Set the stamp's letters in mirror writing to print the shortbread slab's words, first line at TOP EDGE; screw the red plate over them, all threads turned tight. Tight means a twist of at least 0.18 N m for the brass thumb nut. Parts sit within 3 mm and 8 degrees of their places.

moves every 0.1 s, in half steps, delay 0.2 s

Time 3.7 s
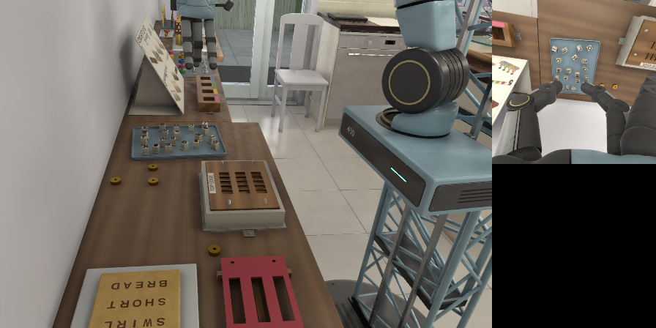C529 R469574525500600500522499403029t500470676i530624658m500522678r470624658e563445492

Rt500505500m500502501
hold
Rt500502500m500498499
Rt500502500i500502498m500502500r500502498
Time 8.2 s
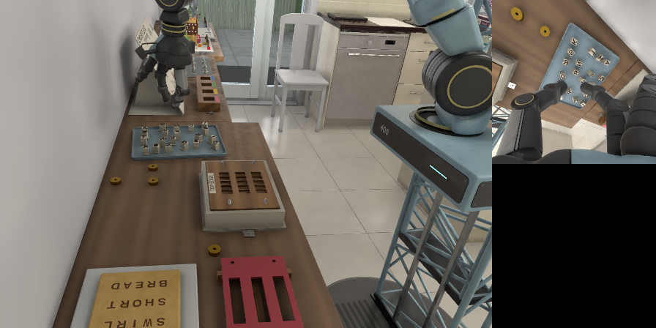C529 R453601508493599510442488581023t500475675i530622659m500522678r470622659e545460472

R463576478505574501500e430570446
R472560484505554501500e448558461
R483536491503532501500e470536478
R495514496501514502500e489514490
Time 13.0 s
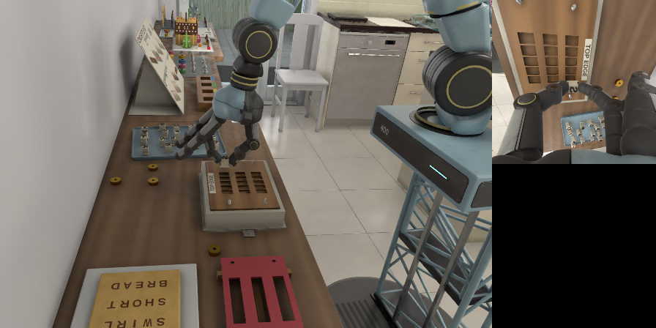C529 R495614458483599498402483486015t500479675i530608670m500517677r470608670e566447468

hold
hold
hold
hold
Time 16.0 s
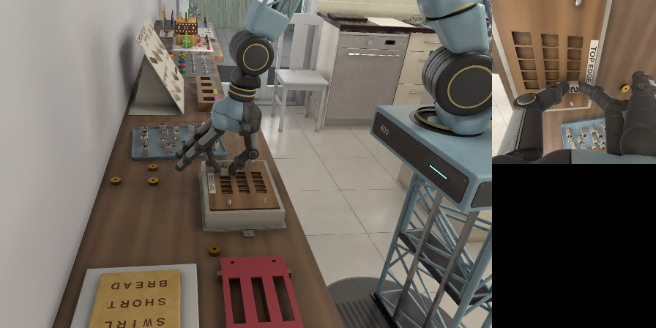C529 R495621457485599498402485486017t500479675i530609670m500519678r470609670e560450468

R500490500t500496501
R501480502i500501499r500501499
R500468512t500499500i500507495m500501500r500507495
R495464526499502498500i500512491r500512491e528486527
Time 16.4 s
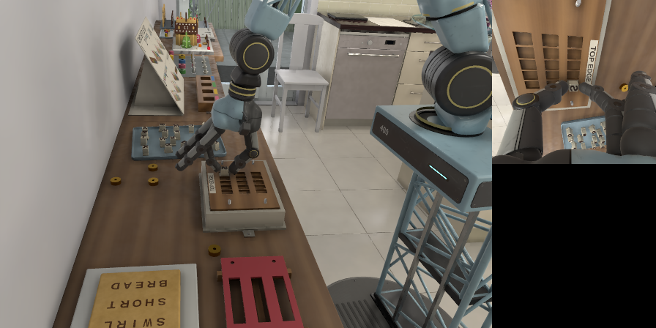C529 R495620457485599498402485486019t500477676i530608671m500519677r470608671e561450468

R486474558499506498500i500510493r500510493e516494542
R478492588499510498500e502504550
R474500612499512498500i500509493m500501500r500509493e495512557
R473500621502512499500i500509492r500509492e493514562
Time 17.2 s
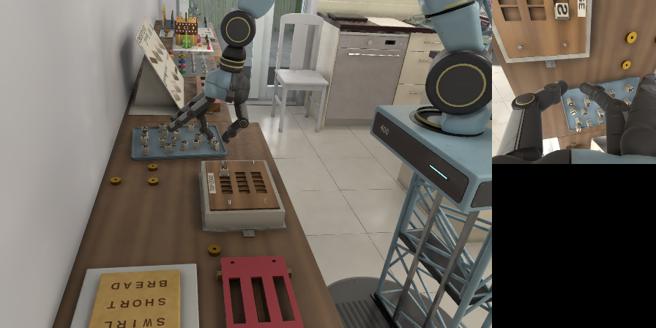C529 R487614494487599499401487498021t500476676i530621660m500521677r470621660e564451488

R472500629500512500500
R471502627502512499500
R471510627502512499500
R471522622502512499500
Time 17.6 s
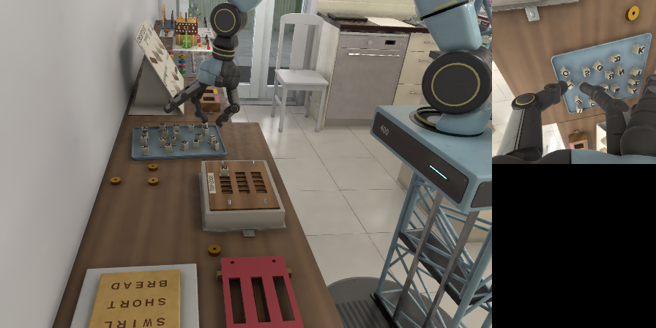C529 R482614518487599500401487506021t500476676i530624657m500521677r470624657e563455498

R474540612500512500500
R479550592500510500500
R487542559
R493526530503502501500
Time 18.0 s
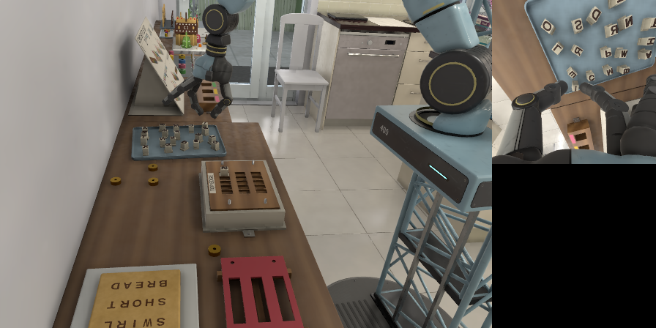C529 R477620542488599500402489514021t500476676i530624657m500521677r470624657e558463511

R497510511
hold
hold
hold
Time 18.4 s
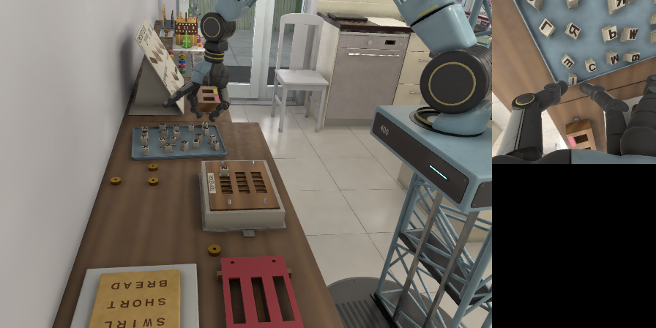C529 R476625548489599501402489516021t500476676i530624657m500521677r470624657e554469516

hold
hold
hold
R500510496500502500500
R499520494
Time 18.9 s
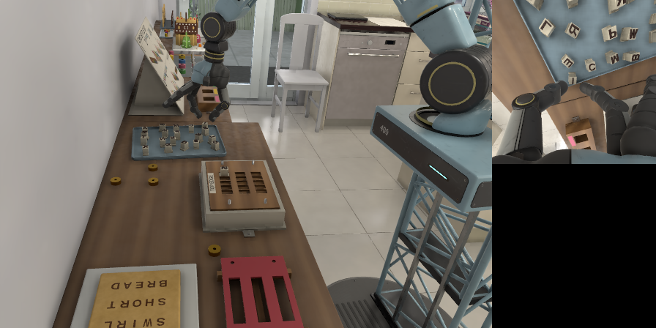C529 R476625548488599501402488515021t500476676i530624657m500521677r470624657e554469516

R499526494
R499524498
R500520500
R500514500
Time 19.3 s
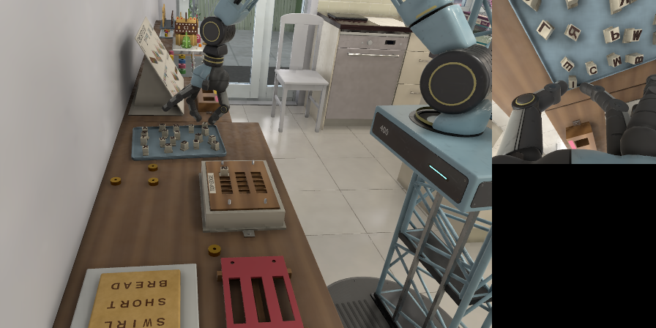C529 R475629547489599501402488516021t500476676i530624657m500521677r470624657e552471517

hold
hold
hold
Rt500503500m500498500
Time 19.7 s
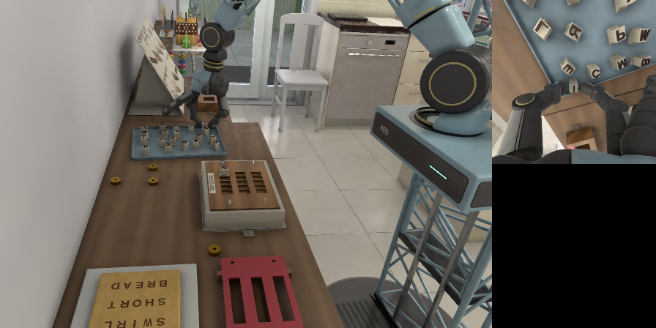C529 R475631547489599501402489516021t500476676i530624657m500521677r470624657e551472517

R500500500t500504500m500496500
Rt500504500
Rt500501500m500499500
Rt500504499i500495504m500495499r500495504
Ri500493506r500493506
R500494500i500493506r500493506
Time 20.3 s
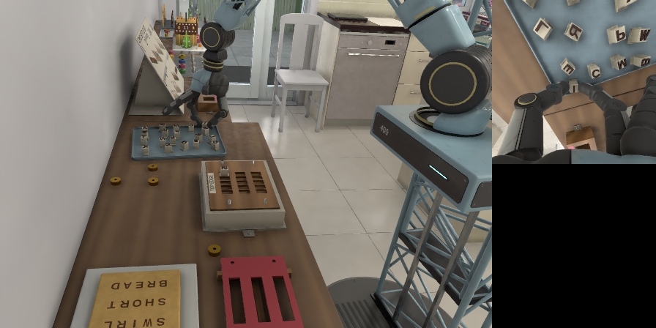C529 R475631547489599501402488516015t500480676i530624657m500518678r470624657e551472517

R500484500i500492506m500496499r500492506
R501462495500502500500t500504499i500492506r500492506
R503436486500506500500i500492506r500492506
R510422462500514500500i500492505m500495498r500492505e537448457
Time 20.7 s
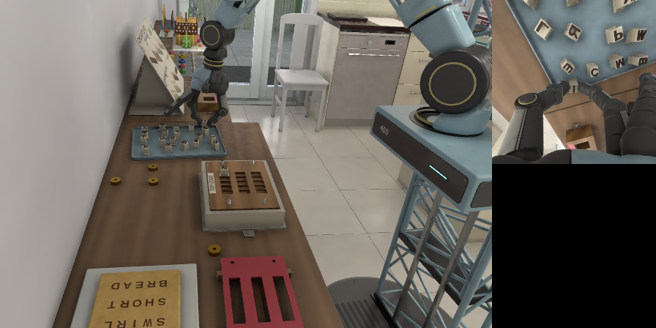C529 R475629547488599501402488516013t500481675i530615664m500517678r470615664e551471517

R514428431500524500500e532442434
R522452405500532500500
R523478391499538498500
R525494390499540498500
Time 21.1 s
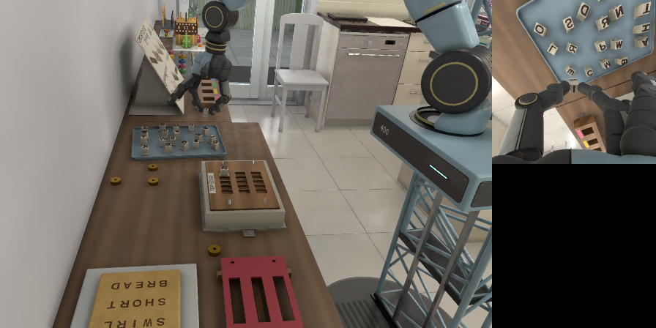C529 R477615537488599503405488529012t500481676i530606670m500517677r470606670e558462508

R522500393499540498500
R522500393500538500500
R521500396500538500500e508482439
R521500396499538498500e511486461
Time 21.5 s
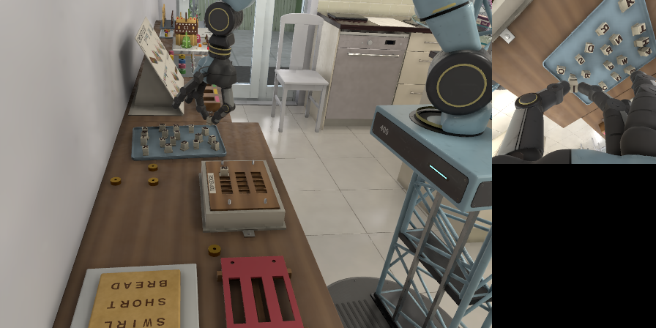C529 R483613512490599507419488557012t500481676i530606670m500517677r470606670e558453484

R522500400499538498500e511488468
R521500396499536498500e508488463
R523500395499536498500e505490450
R521500396500538500500e504492437
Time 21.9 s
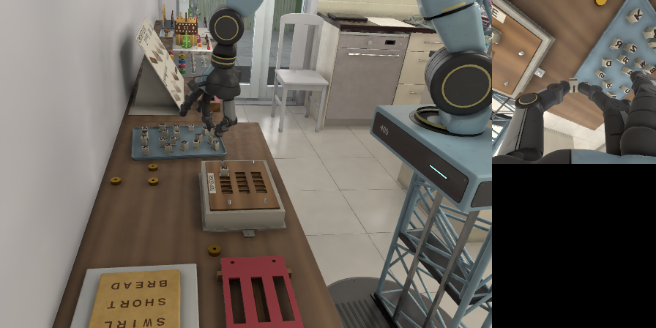C529 R487613494492599509435488575012t500481676i530606670m500517677r470606670e560451478

R521502396500538500500
R522500393499538498500
R524500392497540499500
R523500395497540499500
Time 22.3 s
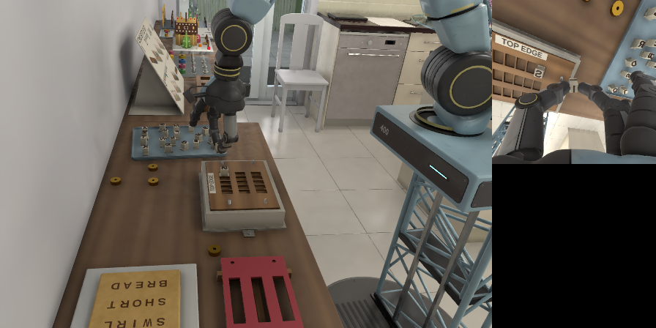C529 R491613472495599511457488590012t500481676i530606670m500517677r470606670e561449465

R520504409499534498500
R515506428500526500500
R509508460500514500500
R504506484
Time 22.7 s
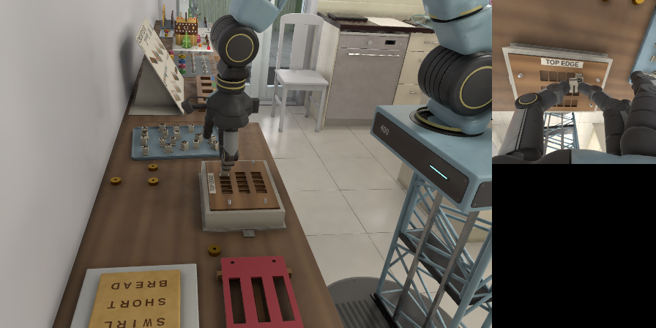C529 R496614452498599511482488598012t500481676i530606670m500517677r470606670e562449452

hold
hold
hold
R500500500
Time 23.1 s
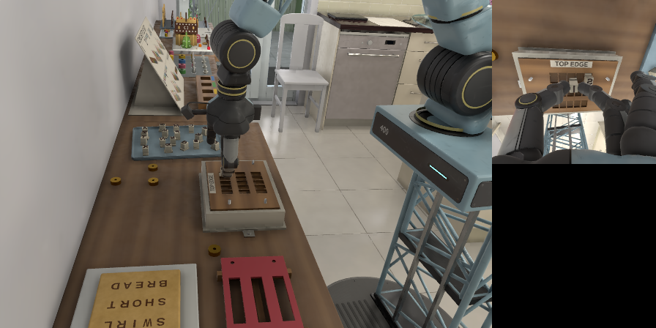C529 R496615448499599512486488598012t500481676i530606670m500517677r470606670e562449448

hold
hold
R500500500500502500500
hold
hold
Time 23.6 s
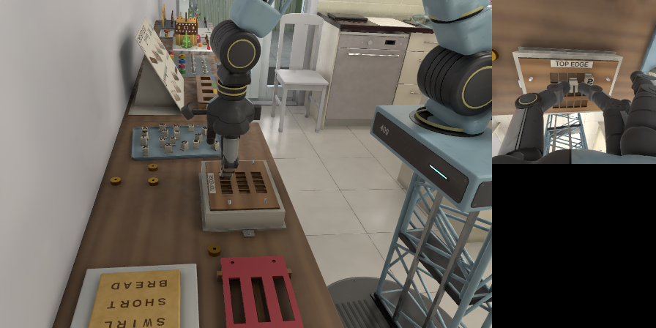C529 R496615448499599511486488598012t500481676i530606670m500517677r470606670e562449448

R497508499
R496516498500502500500
R496520498
R499516498500502500500
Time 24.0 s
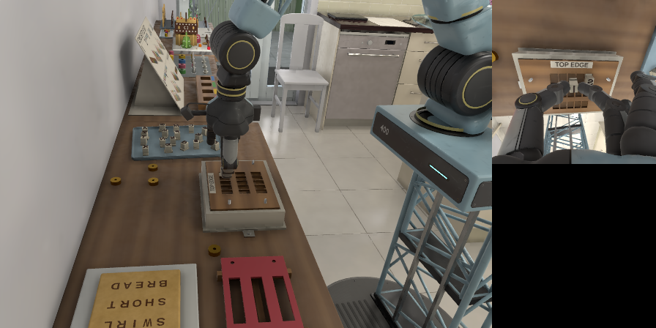C529 R496616448499599511487488598012t500481676i530606670m500517677r470606670e561450448

R500512500
R500510500
R501508502
R504506502
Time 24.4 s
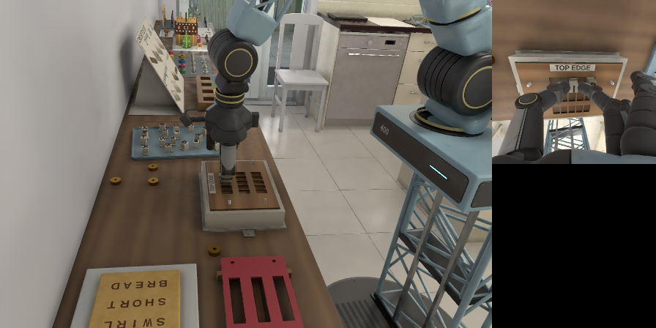C529 R496619448499599512488488599012t500481676i530606670m500517677r470606670e558452447

R503504501
R500504500
hold
hold
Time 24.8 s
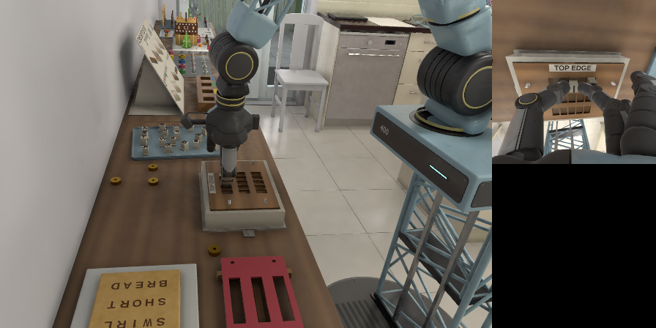C529 R496620448499599511488488599012t500481676i530606670m500516677r470606670e557452447

hold
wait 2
R500502500t500502499m500498499
R499506498t500501500m500499500
Rt500499500m500501500
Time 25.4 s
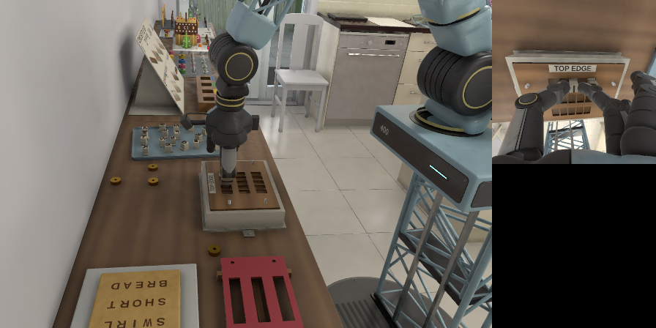C529 R496620448499599511488488599012t500481676i530606670m500517677r470606670e557452447

hold
Rt500498500m500501500
R502500499t500498500m500501500
Rt500496500m500503500
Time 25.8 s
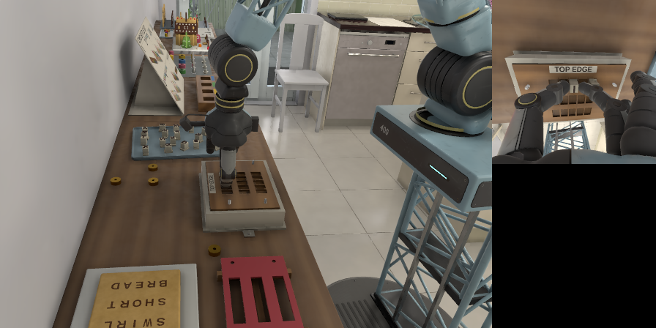C529 R496621448499599511488488599015t500480676i530606670m500518678r470606670e556453446

R500496500t500497500
R500486500i500503498r500503498
R499476503i500504497r500504497
R495468510500504500500i500510493r500510493
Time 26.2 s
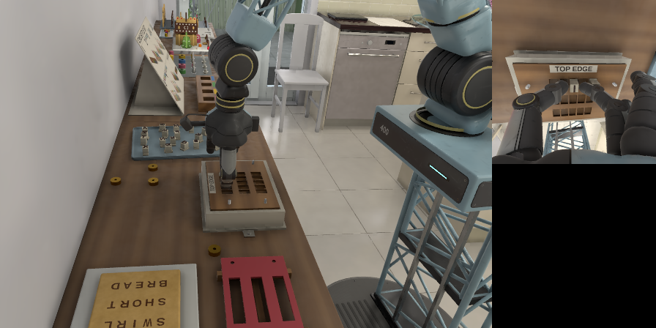C529 R496621448499599512488488599020t500477676i530606670m500520678r470606670e556453446

R485468525500512500500i500511492m500501500r500511492
R468478552500526500500i500512491r500512491e497500525
R453490577500538500500i500509493r500509493e475512529
R440498599502548499500t500499500r500505496e459522529
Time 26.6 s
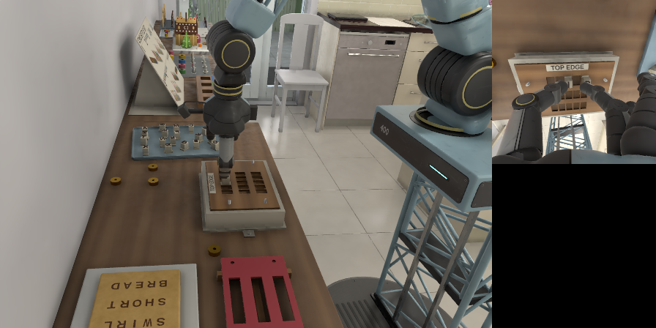C529 R494615451500599512494488599022t500476676i530616663m500521678r470616663e560450448

R435500609502554499500i500504497r500504497
R431500614503556501500
R431500614503556501500
R433500613502556499500
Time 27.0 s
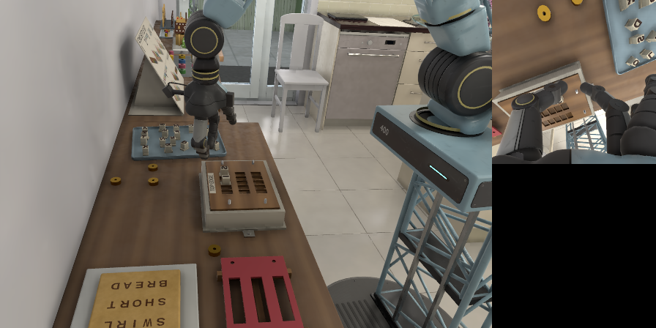C529 R482614472504599512529488595023t500476676i530624657m500522678r470624657e553454454

R433500613502556499500
R432500616503554501500e443548541
R431500614503554501500e442552544
R434500615502556499500e442558547
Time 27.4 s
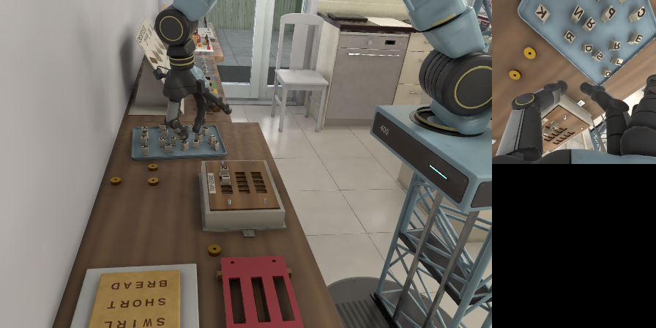C529 R468614496510599510564486575023t500476676i530625657m500522678r470625657e541463461

R433502613502556499500e442566547
R433510613502554499500
R434522612503554501500
R440540602501548502500
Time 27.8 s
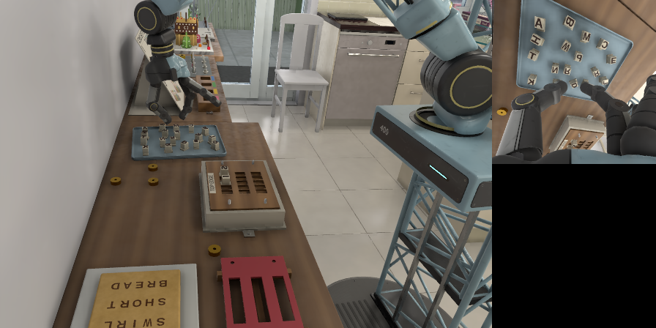C529 R454614519515599506588484544023t500476676i530625657m500522678r470625657e529475471

R450552584500540500500
R468544555500526500500
R482528527501514502500
R493510509
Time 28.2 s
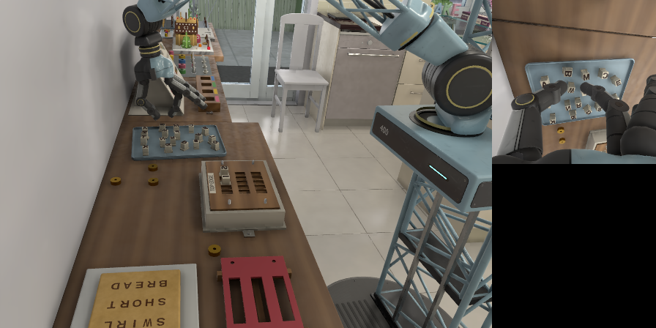C529 R443623539517598501598483513023t500476676i530625657m500522678r470625657e517494482

hold
hold
hold
hold
